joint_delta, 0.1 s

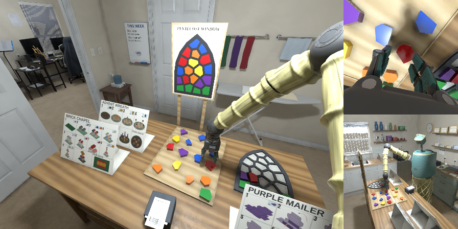R joints 127 20 17 109 -53 -32 56, 698 -225 950, -1 0 -100, -21 -98 0, 56. Torso joints 758. Base. Head 0 33. Camera 139 -1 1626, 83 0 -55, 0 -100 0

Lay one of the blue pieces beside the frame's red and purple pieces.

R478464519464530500555500 B500500500 E501500
